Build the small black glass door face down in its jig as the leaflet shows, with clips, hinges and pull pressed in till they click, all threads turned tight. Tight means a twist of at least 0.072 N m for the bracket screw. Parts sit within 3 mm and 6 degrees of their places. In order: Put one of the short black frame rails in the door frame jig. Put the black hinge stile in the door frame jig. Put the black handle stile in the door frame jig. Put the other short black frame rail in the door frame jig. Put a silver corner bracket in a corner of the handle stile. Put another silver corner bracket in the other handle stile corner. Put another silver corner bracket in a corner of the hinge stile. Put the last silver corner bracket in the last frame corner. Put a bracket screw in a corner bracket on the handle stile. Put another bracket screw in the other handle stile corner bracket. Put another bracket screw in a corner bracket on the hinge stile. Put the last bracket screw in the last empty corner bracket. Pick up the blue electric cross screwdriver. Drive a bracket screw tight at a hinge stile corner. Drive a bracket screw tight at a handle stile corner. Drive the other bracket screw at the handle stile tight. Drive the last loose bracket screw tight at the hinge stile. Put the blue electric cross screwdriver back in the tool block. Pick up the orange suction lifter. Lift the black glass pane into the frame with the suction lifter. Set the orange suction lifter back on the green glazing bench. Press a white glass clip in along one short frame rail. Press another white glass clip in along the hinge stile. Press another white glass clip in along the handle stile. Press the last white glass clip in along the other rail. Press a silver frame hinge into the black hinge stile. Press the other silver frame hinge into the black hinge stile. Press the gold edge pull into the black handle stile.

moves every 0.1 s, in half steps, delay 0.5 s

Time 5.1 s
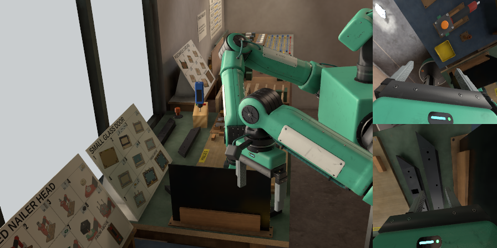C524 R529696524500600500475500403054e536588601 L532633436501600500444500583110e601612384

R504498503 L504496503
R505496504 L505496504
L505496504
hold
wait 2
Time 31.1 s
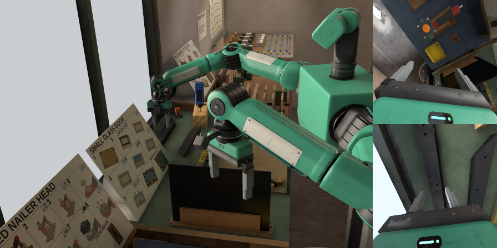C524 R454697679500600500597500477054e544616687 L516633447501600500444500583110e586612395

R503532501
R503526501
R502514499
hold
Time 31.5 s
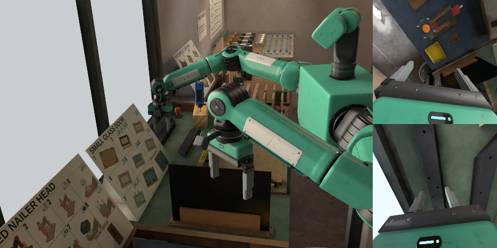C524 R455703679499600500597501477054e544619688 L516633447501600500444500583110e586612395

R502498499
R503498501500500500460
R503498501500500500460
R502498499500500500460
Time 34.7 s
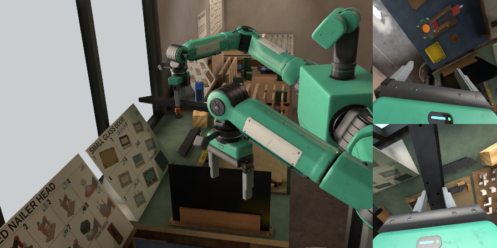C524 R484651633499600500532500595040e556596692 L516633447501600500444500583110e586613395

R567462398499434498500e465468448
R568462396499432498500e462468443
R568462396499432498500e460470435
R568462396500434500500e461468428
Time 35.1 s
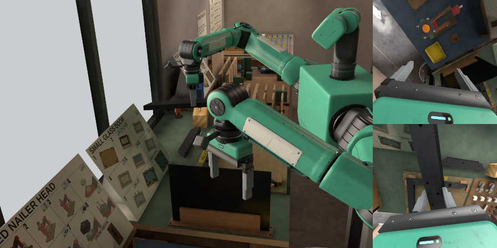C524 R498643611500600500483500599040e552590685 L516633447501600500444500583110e585613395

R569462397500434500500e461470423
R567468398499436498500e461474419
R565474402499438498500e463480418
R556488415499446498500e466488425
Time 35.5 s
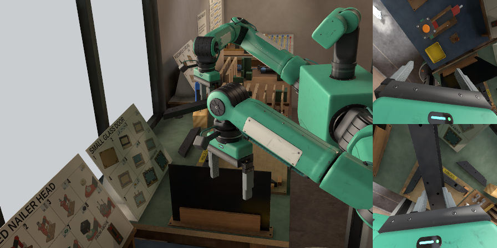C524 R511636590500600501438500579040e545583674 L516633447501600500444500583110e586612395

R548502431497456499500e471496434
R536518448497464499500
R527528464499470498500
R516534478500474500500
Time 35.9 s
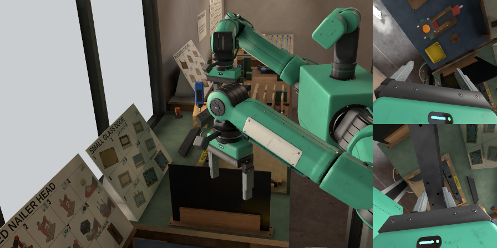C524 R525628568500600501409499542040e537577657 L516633447501600500444500583110e586613395

R509534491500480500500
R504522500498488501500
hold
R504498503500500500500
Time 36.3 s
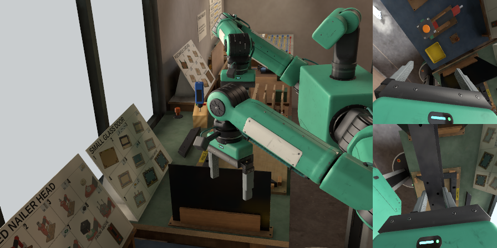C524 R534630554500600500401500511040e532577646 L516633447501600500444500583110e585612395

R503496501
hold
B499499499
B494495494
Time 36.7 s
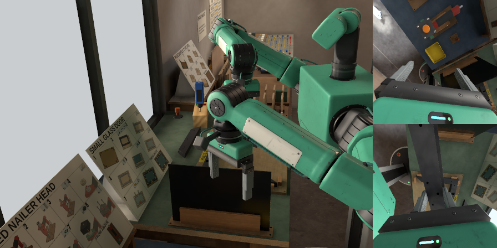C524 R535636552500600500400500498040e529580645 L516633447501600500444500583110e585612395

B485486484
B474476473
B465467464
B458461458
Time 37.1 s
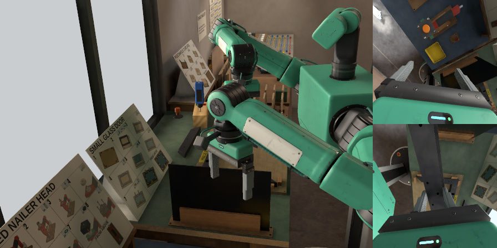C524 R535636552500600501400500499040e529580644 L516633447501600500444500583110e585612395

B455459455
B455460454
B458463457
B465468464
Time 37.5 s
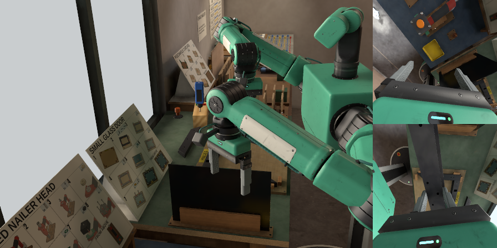C524 R540636560501600501400500503040e539580654 L516634456501600501447500585110e584612403

B474476473
B485486484
hold
hold
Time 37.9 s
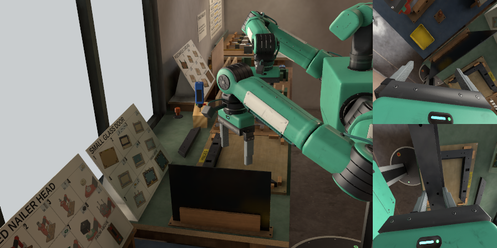C524 R564636593500600500402500517040e579580687 L526633493500600500460500592110e585613432

hold
hold
hold
hold
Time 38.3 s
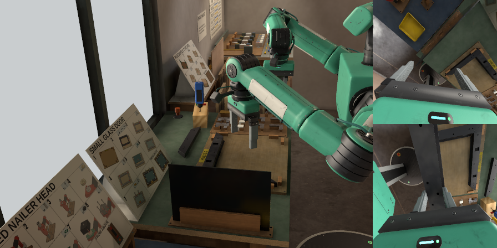C524 R577636606500600500403500524040e594580696 L532632509500600500466500594110e585612441

hold
hold
hold
hold
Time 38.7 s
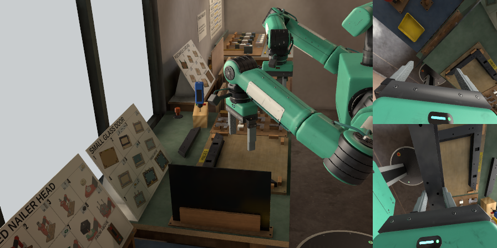C524 R576636605500600501403500524040e594580696 L531633508501600500466500594110e585612441

R504520502
R504544502
R501570501
R500586500
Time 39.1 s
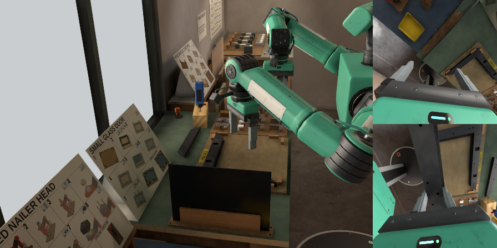C524 R576636605500600500403500524040e593580696 L531633508501600500466500594110e585612441

R503600500e475546498
R503604500e473548494
R503606500499500501500e473552494
R503606500e473556494
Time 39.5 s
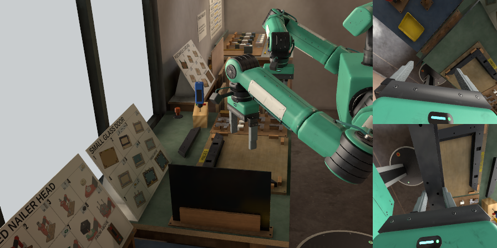C524 R576642605500600500403500524040e591584696 L531633508501600500466500594110e585612441

R501606501e474560491
R501604501e475560490
R503594500e478554487
R503576500
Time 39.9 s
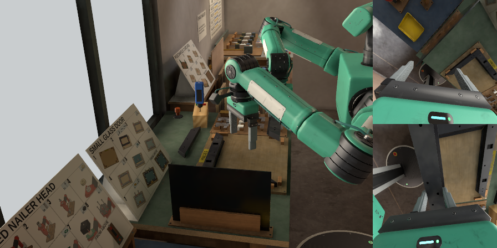C524 R576661605500600501403500524040e587591695 L531633508501600500466500594110e585613441

R501554501
R501538501
R501518501
hold
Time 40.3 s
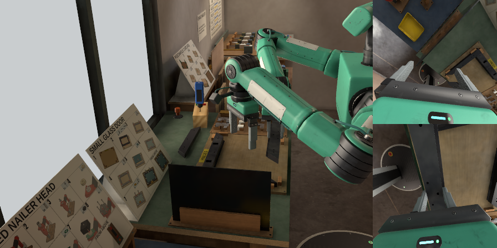C524 R576684605500600500403500524040e581603694 L531633508501600500466500594110e585612441

hold
hold
hold
R503498503
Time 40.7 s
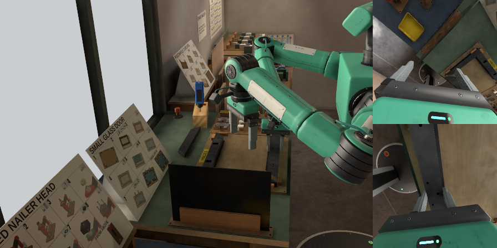C524 R576698605500600500403500524040e578612692 L531633508501600500466500594110e585612441

hold
hold
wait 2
R501496501
hold
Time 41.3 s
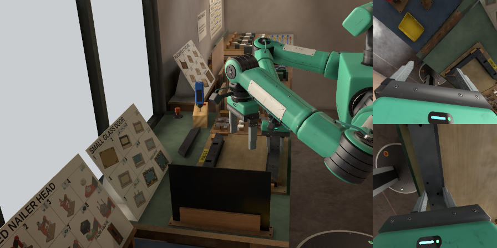C524 R576699605500600500403500524040e579612692 L531633508501600500466500594110e585612441

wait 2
R503500500
R503506500
R501508499
R501510499
R503510500
R501510501
R501508501
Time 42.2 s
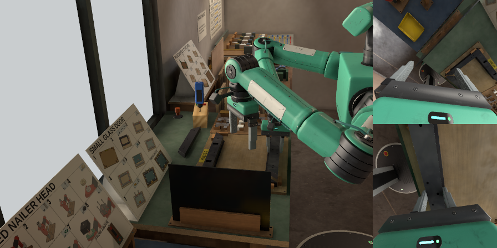C524 R576699605500600500403500524040e578612692 L531633508501600500466500594110e585612441

R503510500
R503510500
R501510501
R503508503
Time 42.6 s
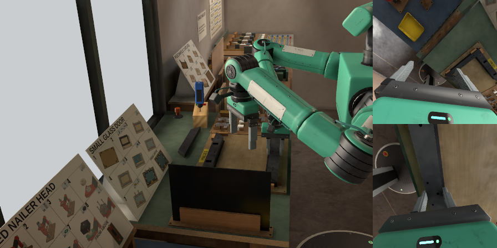C524 R576701604500600500403500524040e578614691 L531633508501600500466500594110e585612441

R504508502
R503508500
R501506501
R501502501
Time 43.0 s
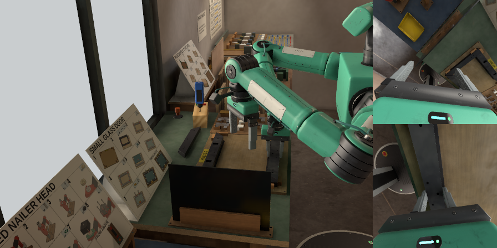C524 R576704604500600500403500524040e577616691 L531633508501600500466500594110e585612441

hold
hold
R501498501
hold
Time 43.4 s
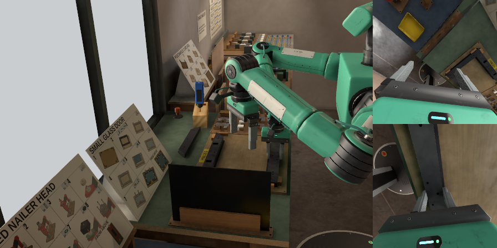C524 R576706604500600500403500524040e577617691 L531633508501600500466500594110e585612441

hold
hold
R503498500500500500514
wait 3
R503498503
R503480503
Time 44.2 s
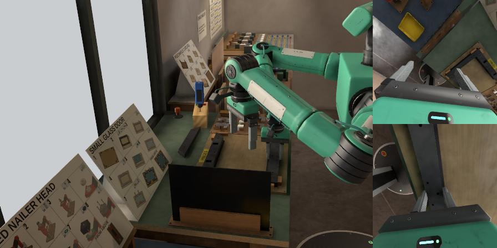C524 R576706604500600500403500524041e577617691 L531633508501600500466500594110e585612441

R501460501
R494452505
R485454513
R469460522
R453466531
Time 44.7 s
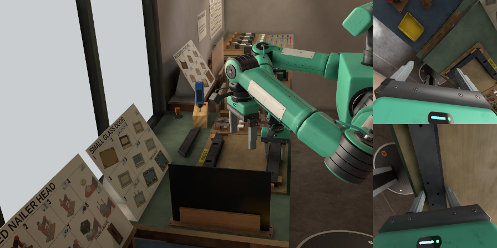C524 R576706605500600501403500524054e577616691 L531633508501600500466500594110e585612441

R432474544
R416480556e522496534
R406488562e519500531
R403492562e515506526
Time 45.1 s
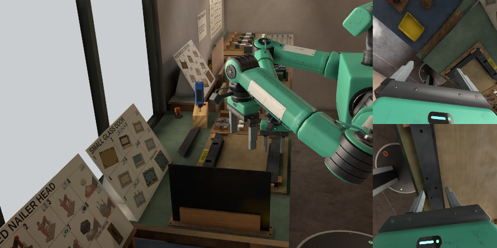C524 R573696606500600500403500524054e580611694 L531633508501600500466500594110e585612441

R403492562500500500500e509510516
R403492562e505512512
R401492563500502500500e500510503
R403494562
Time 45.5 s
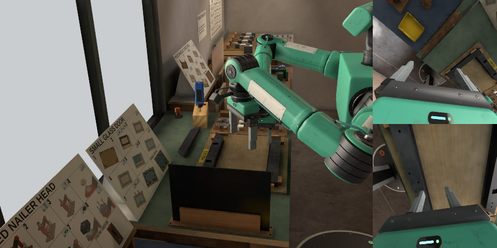C524 R560692614500600500403500524054e584610700 L531633508501600500466500594110e585612441

R403492562
R403492562
R403492562500500503500
R403494562
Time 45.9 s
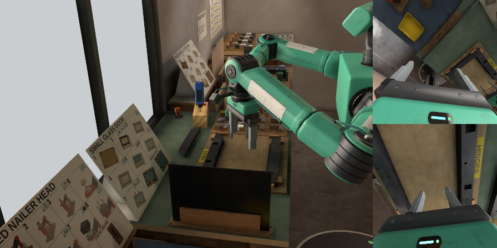C524 R537690629501600500403501524054e586612704 L531633508501600500466500594110e586612441

R404494561
R406496557
R421504549
R437512540
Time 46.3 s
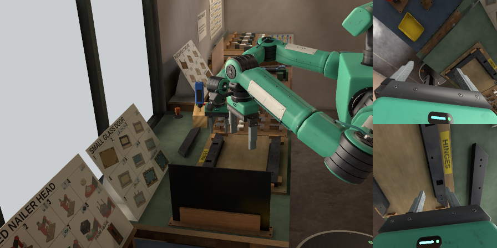C524 R518689641501600500403501525054e585614703 L531633508501600500466500594110e586613441

R460522527
R476528516499502501500
R490534506
R497534503501500501500
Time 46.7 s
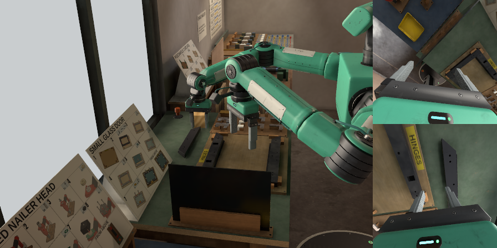C524 R498688654501600500403501525054e580618696 L531633508501600500466500594110e586613441

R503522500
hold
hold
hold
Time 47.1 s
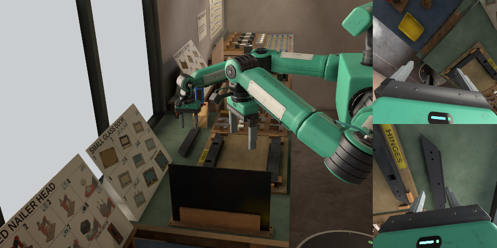C524 R487694660501600499403501525054e575625688 L531633508501600500466500594110e586613441

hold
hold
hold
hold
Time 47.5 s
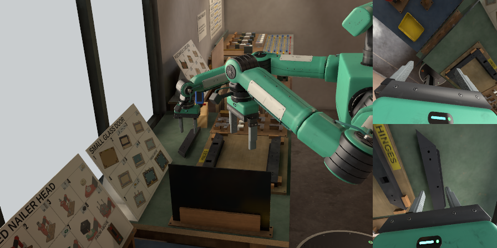C524 R487698660500600500403500525054e575626688 L531633508501600500466500594110e586613441

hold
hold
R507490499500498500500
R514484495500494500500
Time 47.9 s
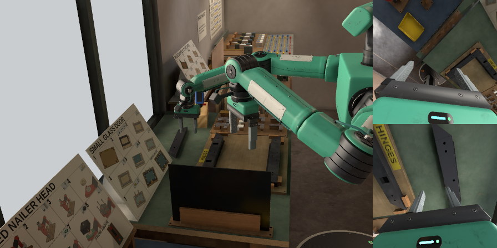C524 R487698660500600500403500525054e575626688 L531633508501600500466500594110e586613441

R525486492500492500500
R532494488499490501500e510486520
R528502489499490501500
R520506493500492500500
hold
R504502499
hold
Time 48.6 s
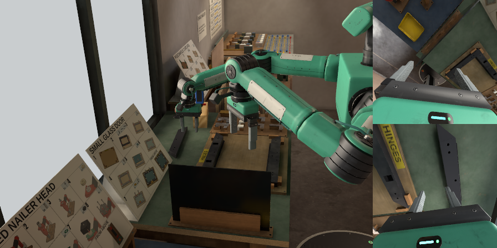C524 R489696659500600500402500522054e576624690 L531633508501600500466500594110e586613441

hold
B501500500
B508500500
B521500501
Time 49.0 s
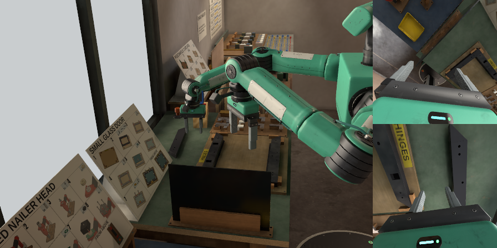C524 R493697657500600500401500516054e578623693 L531633508501600500466500594110e586612441

B533500501
B539500501
B538500501
B529500501
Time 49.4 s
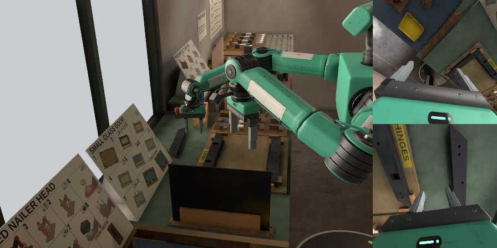C524 R493697657500600500401500516054e577623693 L531633508500600500466500594110e584612441

B515500501
hold
hold
hold
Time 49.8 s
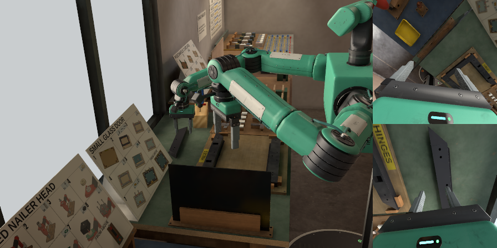C524 R479698660501600500401501516054e566623695 L516633511501600500466500594110e574612444

hold
hold
hold
hold
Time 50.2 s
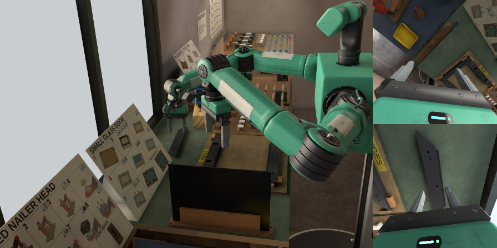C524 R475696661500600500401500516054e558622698 L513632512500600500466500594110e568613445

hold
hold
hold
hold
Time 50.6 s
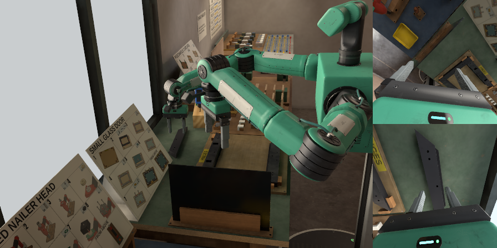C524 R474697661500600500401501516054e558623697 L512633512501600500466500594110e567612445

R504498502
hold
hold
hold
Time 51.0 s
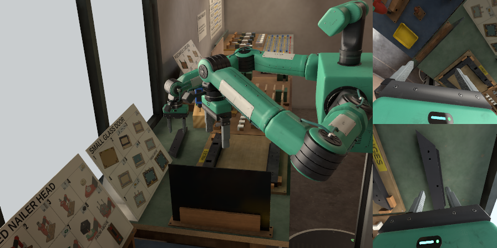C524 R474697661500600500401500516054e558623697 L512633512501600500466500594110e567612445

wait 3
R503520503
R503540503
R503546503500498497500
R501538502
R501532502500500500500
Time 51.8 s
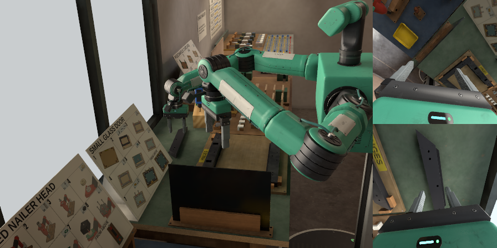C524 R474697661500600500401500516054e558623697 L512633512501600500466500594110e567612445

R503526503
R504514502
hold
R501498502
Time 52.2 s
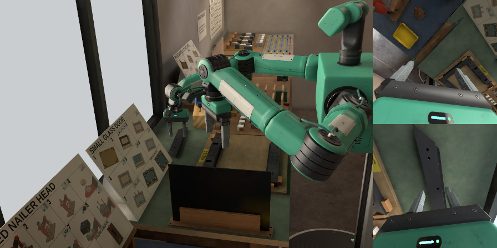C524 R474705661502600500401502515054e557628696 L512633512501600500466500594110e567612445

R501498502500500500460
R501498502500500500460
R503498500500500500460
R503498500500500500490
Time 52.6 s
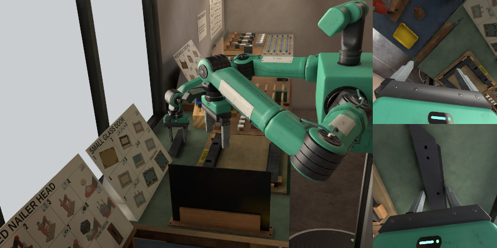C524 R474710661501600500401501515054e557630696 L512633512501600500466500594110e567612445

R504498502500500500490
R503498503500500500490
hold
R503498500
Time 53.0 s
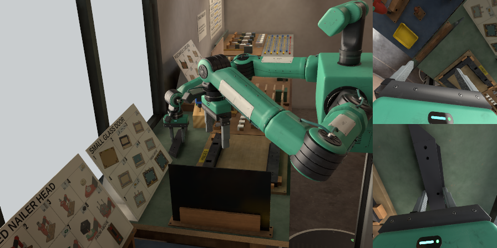C524 R474710661501600500401501515040e557630695 L512633512501600500466500594110e567612445

hold
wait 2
R503472500500498500500
R504448502500494500500
R513432502500482503500
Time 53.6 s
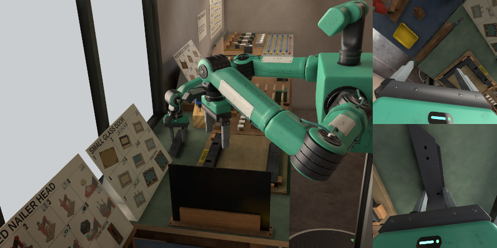C524 R474710661501600500401501515040e557630695 L512633512501600500466500594110e567612445

R525438502500468500500
R542442503500458500500
R558450502500454500500
R579458502500448500500
R596464501500440500500
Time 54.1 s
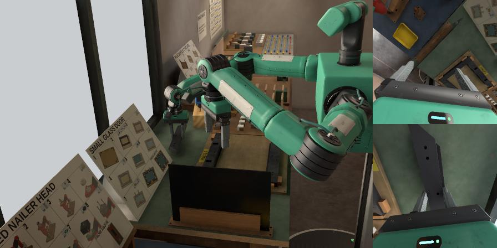C524 R475701661501600500400501510040e558625698 L512633512501600500466500594110e567612445

R608472501500434500500e555472566
R613478502499432498500
R616480502500432497500
R616482502500432497500
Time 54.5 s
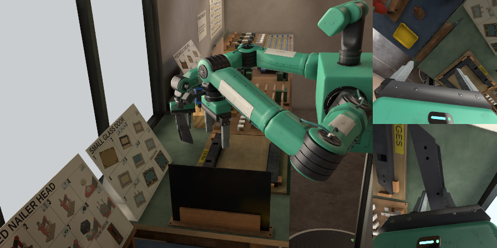C524 R484692661500600501402500481040e563620705 L512633512501600500466500594110e567612445

R612486500499434498500
R605492501499438498500e551498543
R586502501500448500500e540496531
R565512501502460499500
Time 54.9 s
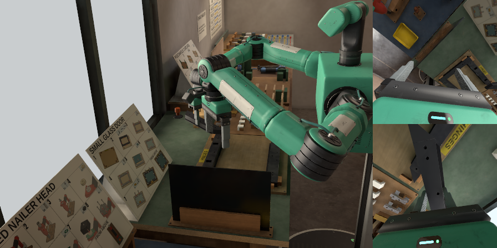C524 R506687661499600501422500438040e574614719 L512633512501600500466500594110e567613445

R540522500500472497500
R521524500499480498500
R510516502
R506504500500496500500
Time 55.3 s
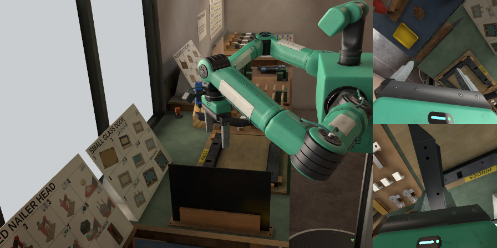C524 R530684661499600500461500408040e589612731 L512633512501600500466500594110e567612445

hold
R503498500
B499500500
B490500500
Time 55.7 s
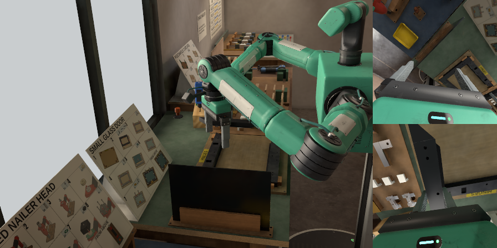C524 R535689661500600500476500403040e591615733 L512633512501600500466500594110e567612445

B476500500
B462501500
B456501500
B461501499
